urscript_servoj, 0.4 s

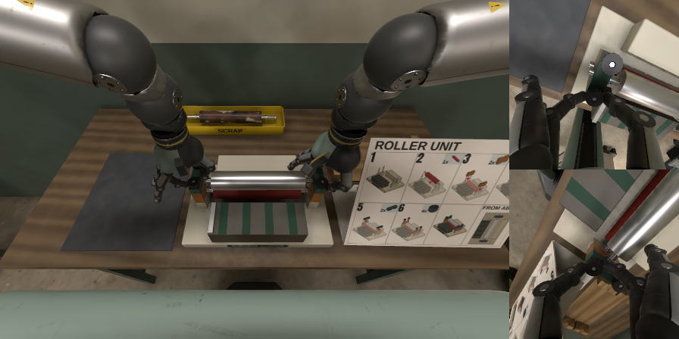R joints 128 38 -116 134 -69 21 141, 389 -163 133, -1 0 -100, 75 67 -1, 21, tips 0 -21 144, 23 80 144, 0 18 146, -23 87 141. L joints 133 33 -121 134 -62 21 -65, 390 148 134, 1 1 -100, 32 -95 0, 21, tips 0 21 144, 23 -86 142, 0 -18 146, -23 -83 143. Torso joints 712. Base. Head 0 55. Camera 127 0 558, 57 0 -82, 0 -100 0
servoj([2.2264, 0.6661, -2.0207, 2.3306, -1.2071, 0.3614, 2.4551]) # right
rq_move(212) # right
set_thumb([0.000, -0.021, 0.144]) # right
set_index([0.023, 0.080, 0.144]) # right
set_middle([0.000, 0.018, 0.146]) # right
set_ring([-0.023, 0.087, 0.141]) # right
servoj([2.3188, 0.5782, -2.1172, 2.3373, -1.0845, 0.3669, -1.1394]) # left
rq_move(212) # left
set_thumb([0.000, 0.021, 0.144]) # left
set_index([0.023, -0.086, 0.142]) # left
set_middle([0.000, -0.018, 0.146]) # left
set_ring([-0.023, -0.083, 0.143]) # left
set_torso([0.712])
set_base([0.000, 0.000, 0.0000])
set_head([-0.0002, 0.9590])

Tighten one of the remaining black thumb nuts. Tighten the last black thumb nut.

servoj([2.2364, 0.6607, -2.0317, 2.3302, -1.2004, 0.3594, 2.3414]) # right
rq_move(205) # right
set_thumb([0.000, -0.023, 0.144]) # right
set_index([0.023, 0.082, 0.143]) # right
set_middle([0.000, 0.021, 0.146]) # right
set_ring([-0.023, 0.088, 0.140]) # right
servoj([2.3127, 0.5813, -2.1072, 2.3386, -1.0932, 0.3707, -1.0277]) # left
rq_move(204) # left
set_thumb([0.000, 0.024, 0.144]) # left
set_middle([0.000, -0.020, 0.146]) # left
set_ring([-0.023, -0.085, 0.141]) # left
set_base([0.000, 0.000, 0.0002])
